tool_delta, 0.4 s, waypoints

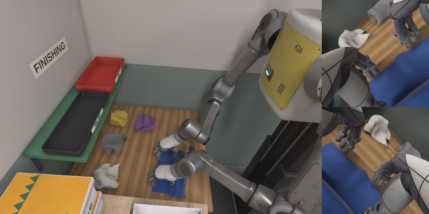R 63 845 553, 3 100 0, -100 3 -8, 56, tips 13 14 134, 25 87 136, 7 86 136, -11 87 132. L 46 846 422, 3 100 -1, 97 -3 -24, 60, tips 12 -13 134, 25 -89 135, 7 -89 136, -11 -89 131. Base. Camera 885, 3 66 75, 100 -4 0

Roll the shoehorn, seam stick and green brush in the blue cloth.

R500501519500500501499t500500500i500500501m500500500r500500500 L501499518501501499499t500499500i500500500m500500500r500500500
